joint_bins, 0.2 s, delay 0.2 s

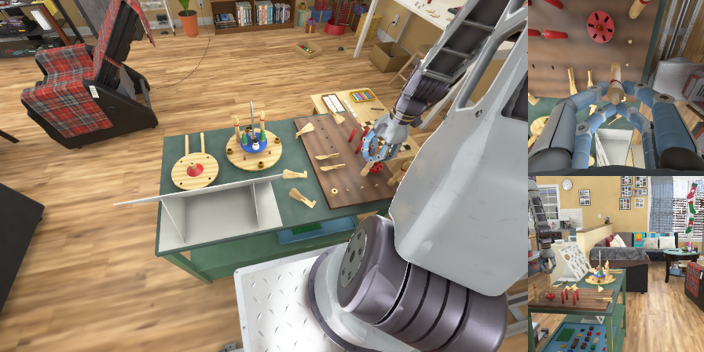R joints 39 32 123 7 28 130, 580 -267 184, -1 8 -100, -100 -8 0, 13, tips 18 -15 146, 18 14 146, -18 5 146, -18 -5 146. Torso joints 504. Base. Camera 230 174 703, 55 -13 -82, -22 -98 0

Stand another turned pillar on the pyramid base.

100 127 127 120 130 105 0 128 128 128 128 128 128 128 128 128 128 128 128 128 128 128 128
